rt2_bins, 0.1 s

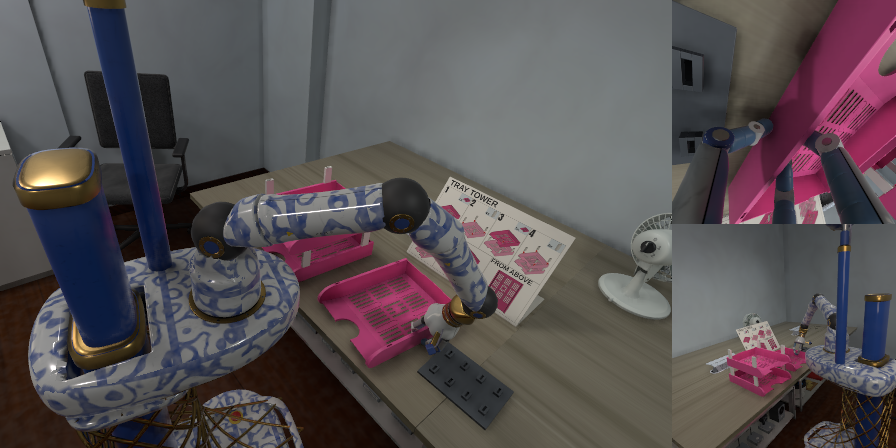R 529 -132 33, -5 45 -89, -9 89 45, 9, tips 0 -23 147, 6 4 147, -6 4 147. Base. Camera -45 -612 822, 41 72 -56, 89 -44 10

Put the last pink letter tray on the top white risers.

0 128 128 130 128 128 128 255 128 128 128 128 128 128 128 128 128 128 128 128
